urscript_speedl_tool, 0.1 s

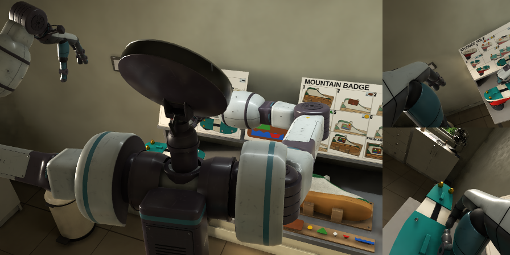R -137 1004 1357, 1 100 1, -87 0 49, 5, tips 26 40 133, 27 75 136, 9 56 88. L -478 535 1241, 0 100 0, -24 0 -97, 119, tips 21 14 152, 30 -130 154, 6 -130 154. Base. Camera 1216, -6 56 83, 99 10 0

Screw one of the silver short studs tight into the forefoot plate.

speedl(in_tool([0.000, 0.000, 0.000, 0.00, 0.00, 0.00]), a=5) # right
rq_move(235) # right
set_thumb([-0.041, 0.005, 0.001]) # right
set_index([0.040, -0.008, -0.005]) # right
set_middle([0.000, 0.000, 0.000]) # right
speedl(in_tool([0.000, 0.000, 0.000, 0.00, 0.00, 0.00]), a=5) # left
rq_move(0) # left
set_thumb([0.000, 0.000, 0.000]) # left
set_index([0.000, 0.000, 0.000]) # left
set_middle([0.000, 0.000, 0.000]) # left
set_base([0.000, 0.000, 0.00])
